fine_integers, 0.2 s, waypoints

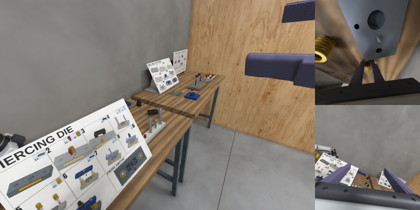R 371 -129 1395, 67 74 -7, 69 -59 42, 128. L 558 554 899, 48 -34 -81, 57 82 0, 27. Base. Head 5 28. Camera 161 8 1398, 88 8 -47, 9 -100 0
37052,-12910,139532,-17102,-12540,-19342,12800,55807,55381,89897,7554,24150,-2464,2719,0,0,0,922,4903

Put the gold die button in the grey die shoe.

37053,-12913,139532,-17102,-12540,-19342,12800,55815,55365,89899,7563,24158,-2465,0,-6,-6,0,922,4903
